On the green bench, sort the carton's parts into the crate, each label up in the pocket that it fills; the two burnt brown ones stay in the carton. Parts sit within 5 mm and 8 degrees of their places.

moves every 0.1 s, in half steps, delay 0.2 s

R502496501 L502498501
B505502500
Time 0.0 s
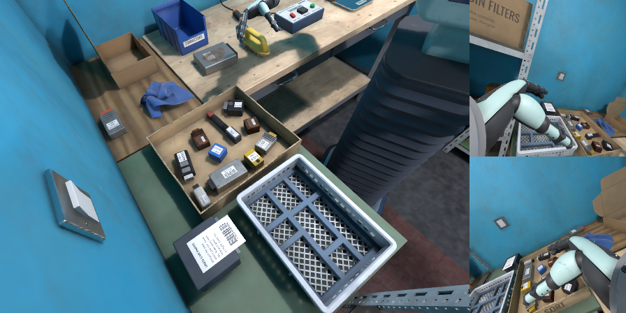C558 R514591406513535407401509490081t513490603i518589604m503590605e588601490 L607568291432537563572518567080t513510603i518411604m503411605e717587301

B516506500
B530512500
B541517500
B546519501
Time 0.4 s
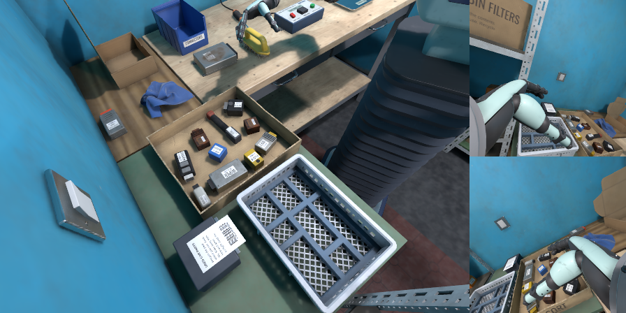C558 R514590404513534407401509490081t513490603i518589604m503590605e587601487 L606567289432537563572519567080t513510603i518411604m503411605e716587298

B545518501
B538515500
B526510500
B511504500
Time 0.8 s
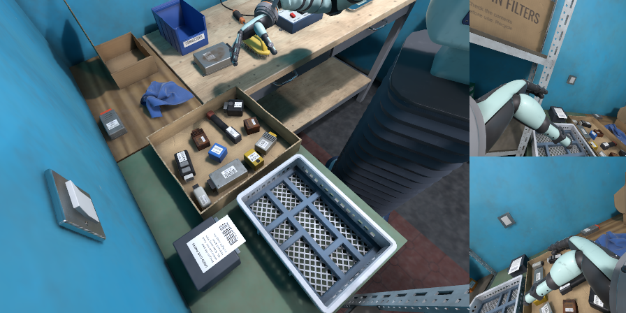C558 R509591378513536408401509490081t513490603i518589604m503590605e583601466 L602569263432536563572517568080t513510603i518411604m503411605e713587277

hold
hold
R499500502
hold
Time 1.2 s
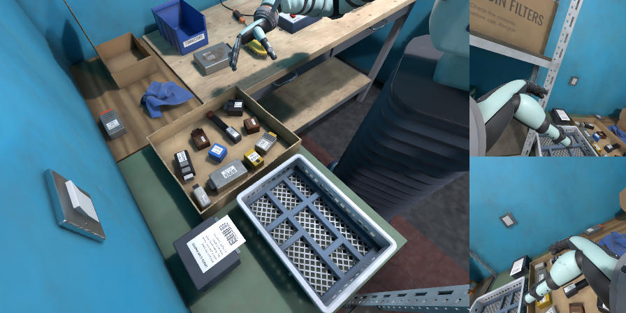C558 R509590376513535407401509490081t513490603i518589604m503590605e583601460 L602567261432537563572518567080t513510603i518411604m503411605e712586270

hold
hold
hold
hold
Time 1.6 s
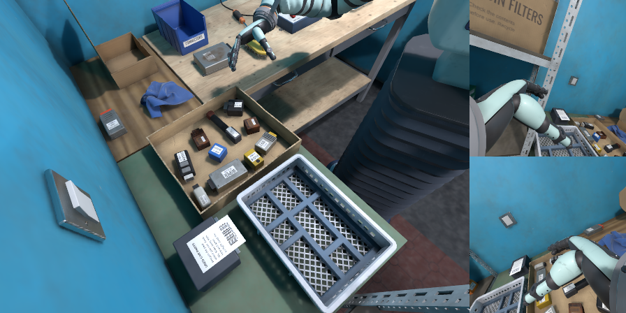C558 R509591375513535407401509490081t513490603i518589604m503590605e582601459 L601568260432537563572518567080t513510603i518411604m503411605e711587270

hold
R501498503 L501498503
R499508497e493478524 L499510497e505502496
R500524496e489462547 L500528496e511508490
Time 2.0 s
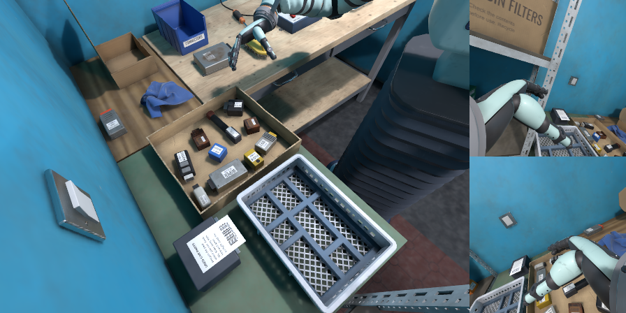C558 R509591376513535407401509490081t513490603i518589604m503590605e582601459 L601568261432537563572518567080t513510603i518411604m503411605e711587270

R503540499e488468544 L502540497e512522488
R502542501e489478535 L503542499e511528490
R502536501e488482525 L503536502e509526489
R502526501e489482519 L503524502e507520488
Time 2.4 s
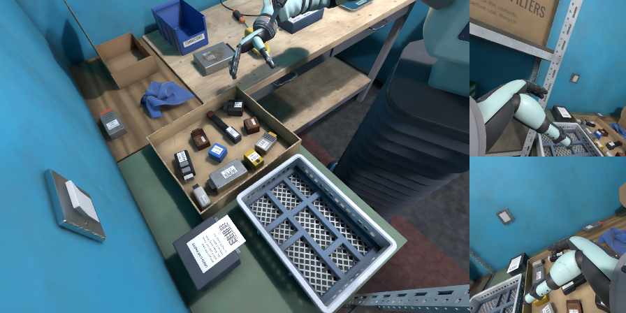C558 R509597376513535407401509490081t513490603i518589604m503590605e580596467 L601574260432537563572518567080t513510603i518411604m503411605e713589269

R503510502e491476516 Le505506491
Re495478509
hold
hold
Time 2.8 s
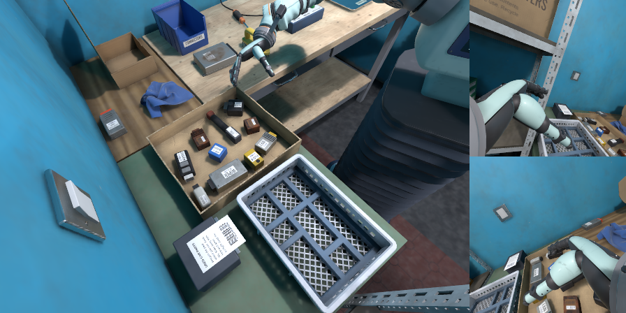C558 R509603376513535407401509490081t513490603i518589604m503590605e578591471 L601580261432537563572518567080t513510603i518411604m503411605e715593267

hold
L502498501
Ri499500500m500496500
Ri498500500m500476497
Ri496500500m501455480
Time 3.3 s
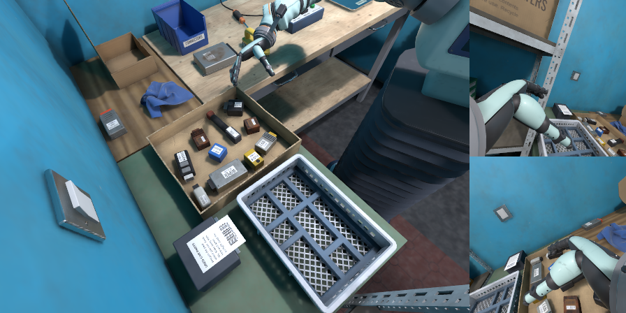C558 R509603376513535407401509490081t513490603i518589604m503590605e578590472 L601580261432537563572518567080t513510603i518411604m503411605e715593267

R502496501i496500500m501454466
Rm501470461
Rm501488475
hold
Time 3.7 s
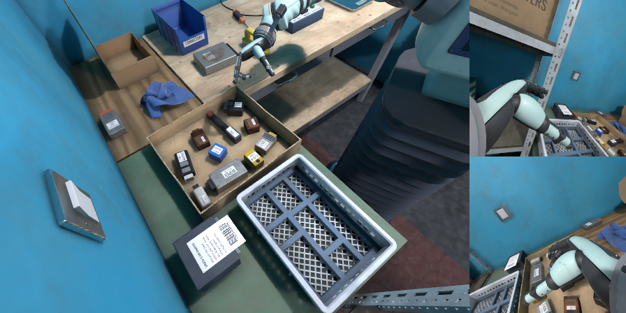C558 R509603376513535407401509490063t513490603i514589604m504543582e578590472 L601580261432537563572518567080t513510603i518411604m503411605e715593267

Rm500499496
Rm500500498
R495500497
R476506490504496498500e472516484
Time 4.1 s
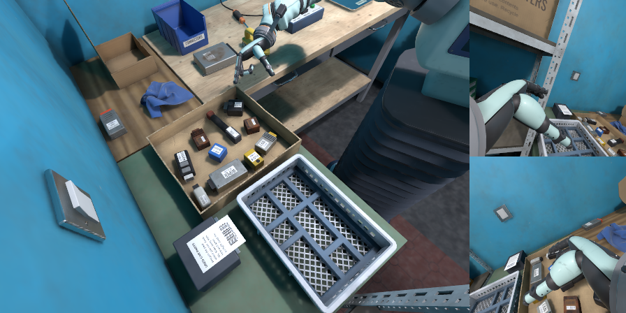C558 R509603376513535407401509490060t513490603i513588604m505536564e578590472 L601580261432537563572518567080t513510603i518411604m503411605e715593267

R448512481507492495500e447526469
R427512471510490494500e424530451
R415502459510486494500e409524437
R412484453509482496500e402512426
